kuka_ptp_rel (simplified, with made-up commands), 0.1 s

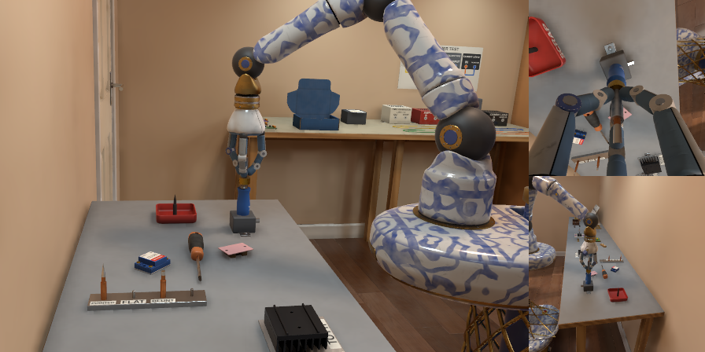R joints 50 35 33 96 -22 57 -152, 490 -219 151, -2 0 -100, -79 62 1, 9, tips 0 -12 146, 11 5 147, -11 6 147. Torso joints 536. Base. Camera 485 1044 458, -3 -97 -25, -100 2 5

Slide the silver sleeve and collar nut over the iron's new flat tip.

GRIP(10.4)
